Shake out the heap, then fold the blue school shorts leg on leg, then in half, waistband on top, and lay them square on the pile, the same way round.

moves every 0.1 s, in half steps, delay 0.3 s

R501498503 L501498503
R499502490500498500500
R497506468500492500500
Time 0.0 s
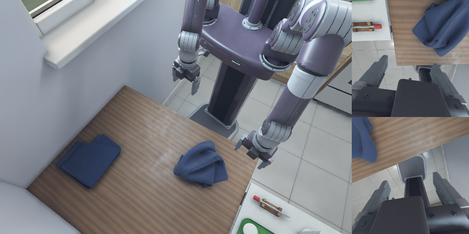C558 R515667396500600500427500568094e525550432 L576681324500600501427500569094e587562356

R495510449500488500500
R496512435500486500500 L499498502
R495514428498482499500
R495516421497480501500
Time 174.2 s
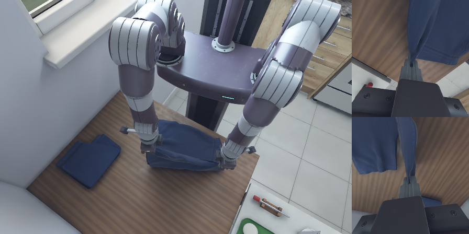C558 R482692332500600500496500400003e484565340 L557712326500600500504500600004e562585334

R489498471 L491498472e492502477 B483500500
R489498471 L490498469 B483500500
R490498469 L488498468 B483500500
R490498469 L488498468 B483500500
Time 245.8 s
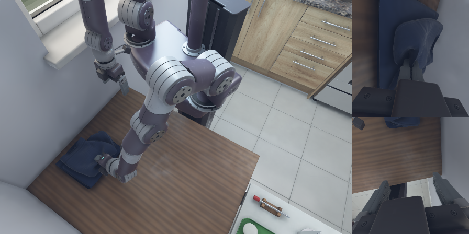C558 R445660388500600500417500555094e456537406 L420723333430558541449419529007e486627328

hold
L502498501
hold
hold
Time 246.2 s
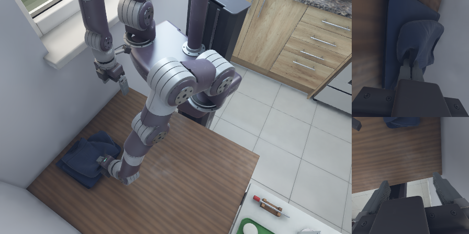C558 R445660388500600500417500555094e456537406 L422723332430558541450419529007e488627327

L505500499
L509502496
L509502496
L505500499500500500504
L502496501
L499494502500500500510
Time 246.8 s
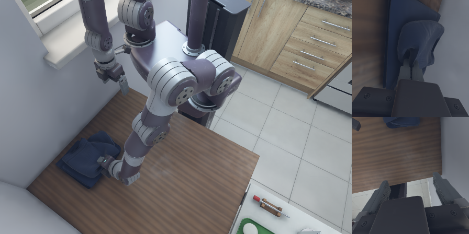C558 R445660388500600500417500555094e456537406 L423723332430558541449419529007e488627327

L497490505
L496488507500500500511
L497490505
L496492502
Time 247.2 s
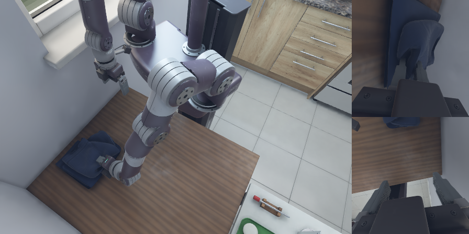C558 R445660388500600500417500555094e456537406 L423723331430558541449419529021e488627326

L500494500
L503496499
L509498496
L513500494500500500503
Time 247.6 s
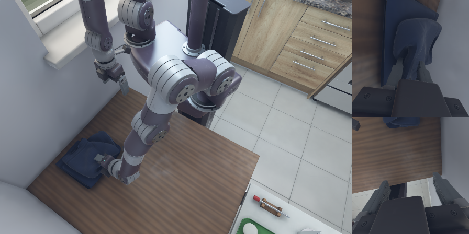C558 R445660388500600500417500555094e456537406 L423721332430559541449419529032e488625327

L518500492500500500503
L522498490
L526498487
L527498485
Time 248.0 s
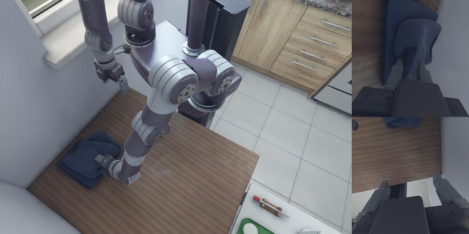C558 R445660388500600500417500555094e456537406 L424721331430558541449419529032e488625326

L531498483
L534498480
L540500479
L542498478498500499507
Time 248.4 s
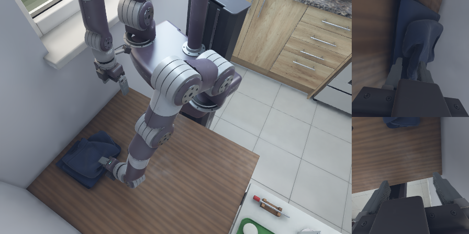C558 R445660388500600500417500555094e456537406 L429721328430558541449419529035e491624324

L548484481495500493500
L556470483490500485507
Re498500499 L558462487489500482500e517424491
Re500500500 L559460490489500482506e509420484
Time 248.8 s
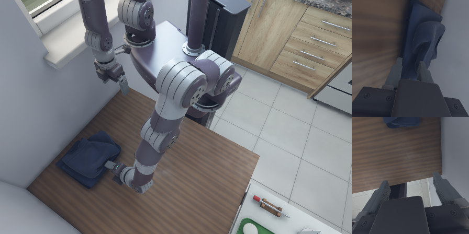C558 R445660388500600500417500555094e456537406 L437721324430559541449419529040e496623320

Re500500500 L501498503500500500500e500500500
hold
hold
hold
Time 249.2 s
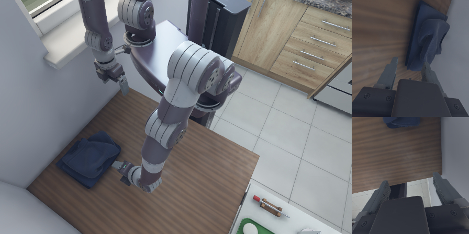C558 R445660388500600500417500555094e456537406 L449713320437569536440428535053e499611318

hold
L503496502498500499503
R496496500 L504486500496500495500
R487494495e499500502 L506476497493500489505e488456498
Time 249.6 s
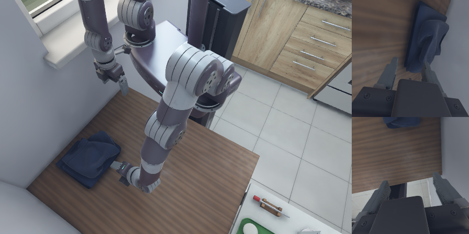C558 R445660388500600500417500555094e456537406 L446716321435566538443425533053e499613319

R480490491e498502508 L509466496491500483500e487438499
R476488489e496502507 L512458495489500480505e487428506
R476488489e500500504 L515452495487500479500e490424513
R476488489 L517450494485500478506
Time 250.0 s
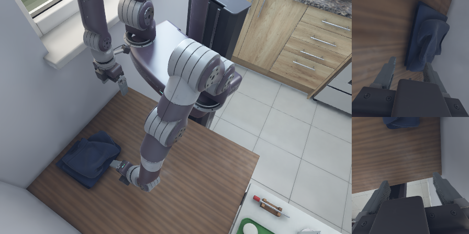C558 R444660387500600500417500555094e455537407 L447713321438569536440428535061e498609319

R477488487 L517450494486502476500
R477488487 L516448493486502476505
R478490490 L513452494488500477500
R483492493 L513454494487500479503
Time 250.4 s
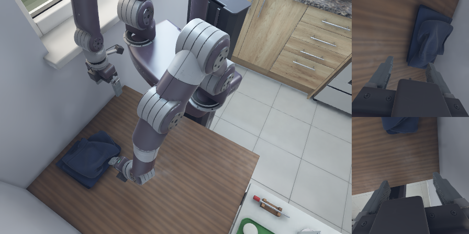C558 R439658384500600500417500555094e454537408 L450704319449581528430442541072e496593322

R490494497 L512460495489500480500
L511468497491502483500
L507478500494508490500
L502486501496516495500
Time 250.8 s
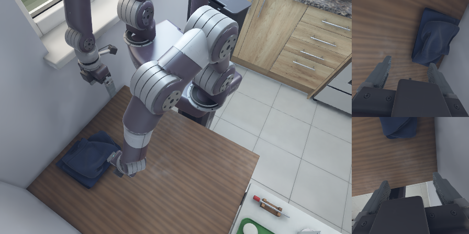C558 R434656382500600500417500555094e453537408 L453694318463591520422458546080e494578325

L499488502496520500500
L499488502494522499503
L501486503494526499500
L501486503494528499500
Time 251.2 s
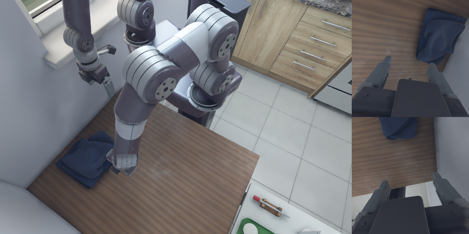C558 R434655381500600500417500555094e453537408 L454689317472594517422467554080e492571326

L499484502492528498500
L499484502492530498500
L499482502492532498500
L499482502492534498503
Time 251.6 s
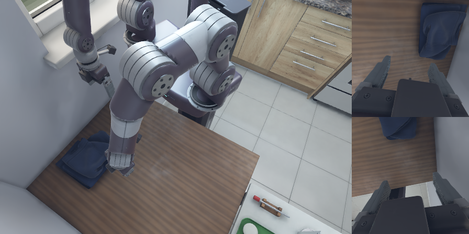C558 R434655381500600500417500555094e453537408 L454687317476595518432470567083e491569326

L499482502492536498500
L499480502490536497500
L499480502490536497500
L499480502492536498500
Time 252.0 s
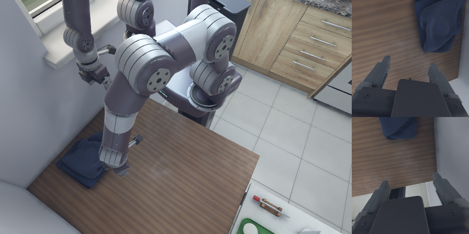C558 R434655381500600500417500555094e453537408 L453683317482597517450476583086e489566328

L500480500492538498500
L500480500490538497503
L498480499490536497500
L497482501492536498505
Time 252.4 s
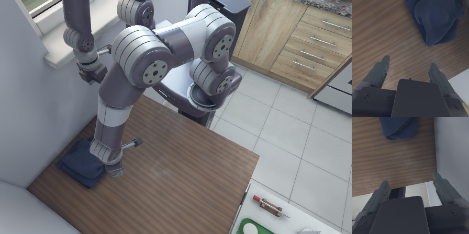C558 R434655381500600500417500555094e453537408 L453679317488598515473482595086e488563329

L497482501492536498500
L497482501491534500500
L499482502491532500500
L500482500492532498500
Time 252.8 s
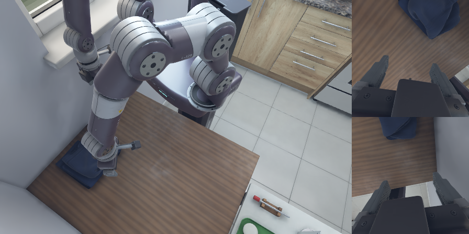C558 R434655381500600500417500555094e453537408 L452676317494599511500489599091e488561332

L500482500492530498500
L498484499492528498500
L498486499492526498500
L498486499494524499503
